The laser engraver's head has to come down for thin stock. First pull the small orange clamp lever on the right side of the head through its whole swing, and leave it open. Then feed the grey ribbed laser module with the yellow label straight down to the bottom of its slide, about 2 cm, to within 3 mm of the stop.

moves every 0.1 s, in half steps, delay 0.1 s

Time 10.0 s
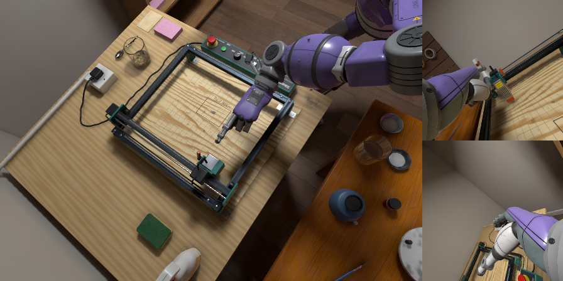C570 R478626436469514406406512533096t515488623i521606624m504606625r487607622e536654534 L499667318474589462550546573000t526422595i526364605m504462573r490465566e577596318

L523430533t489571529i495541519m500447552r498444555
L527424540t494557510i498513505m501453525r499444525
L525428541t498536500i499495501m498471504r499469503
L522440536t500523498m499480500r500484500
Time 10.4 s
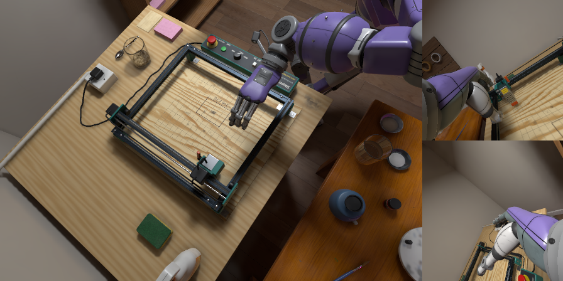C570 R478626436469514406406512533096t515488623i521606624m504606625r487607622e536654534 L504654325473589462550546573073t515494625i521403625m505411626r488409622e582592318

L517454527i500495499r500491500
L512470516i500497499r500494499
L505486509t500502499i500497499
hold
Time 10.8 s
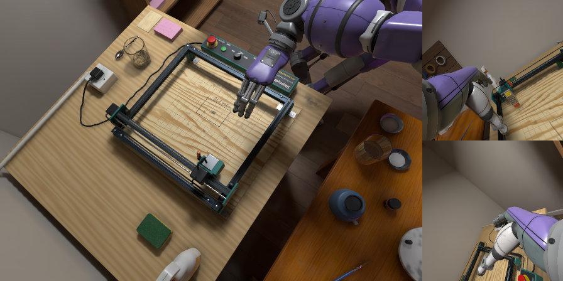C570 R478626436469514406406512533096t515488623i521606624m504606625r487607622e536654534 L507645330474589462550546573096t515512623i521395624m504394625r488394622e585588319

L500500500
Lr500499500
hold
hold
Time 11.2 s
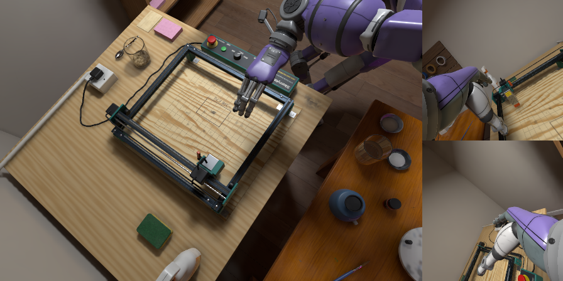C570 R478626436469514406406512533096t515488623i521606624m504606625r487607622e536654534 L507645330474589462550546573096t515512623i521394624m504394625r488393621e585588319

hold
hold
hold
hold
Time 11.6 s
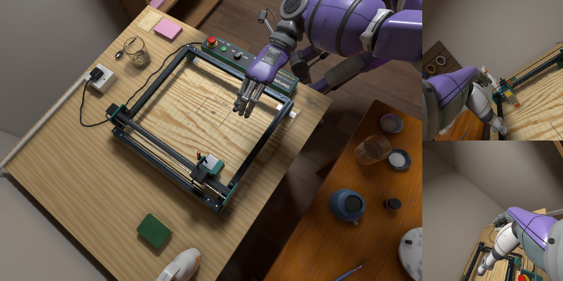C570 R478626436469514406406512533096t515488623i521606624m504606625r487607622e536654534 L507645330474589462550546573096t515512623i521394624m504394625r488393621e585588319

done
